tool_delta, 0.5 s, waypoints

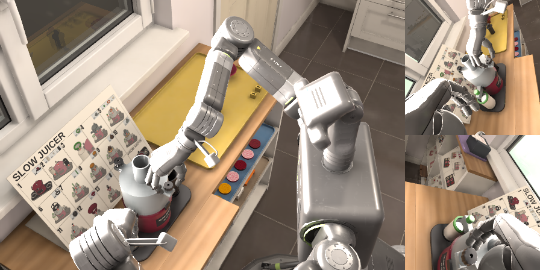R -85 934 676, 0 100 1, -94 0 -35, 34, tips 15 22 124, 23 71 126, 7 71 126, -10 40 66, -21 39 59. L -145 804 429, 0 100 1, 7 1 -100, 32, tips 15 -23 124, 24 -70 125, 6 -70 125, -10 -40 66, -22 -39 59. Base. Camera 1957, 0 74 68, 100 0 0

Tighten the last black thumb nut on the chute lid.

R499501501498501396501t500499500i500500500m500500500r500500499l500500500 L500500500500500500501t500500500i500500500r500500500l501500499 B500500500
